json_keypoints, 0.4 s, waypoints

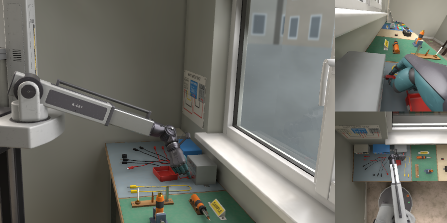R 724 173 37, 51 1 -86, 4 -100 1, 0, tips 10 47 119, 16 66 123, 7 33 71, -8 29 64, -17 31 57. Base. Camera 767 -1365 678, -10 97 -22, 99 11 4
{"arm": {"points": [663.3, 171.4, 139.9, 723.9, 183.2, 36.5, 724.7, 163.2, 36.7], "thumb": [10.0, 47.5, 119.1], "index": [15.6, 66.1, 122.6], "middle": [6.6, 33.3, 70.8], "ring": [-7.8, 28.9, 63.8], "little": [-17.2, 30.6, 56.5]}, "base": [0.0, 0.0, 0.000]}

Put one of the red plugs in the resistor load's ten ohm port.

{"arm": {"points": [673.7, 181.9, 138.8, 735.0, 190.4, 35.5, 734.8, 170.4, 35.6], "thumb": [23.6, 85.4, 89.1], "index": [27.6, 11.4, 88.1], "middle": [6.9, 32.8, 70.1], "ring": [-8.1, 29.1, 63.4], "little": [-16.2, 30.7, 56.9]}, "base": [0.1, 0.0, 0.000]}
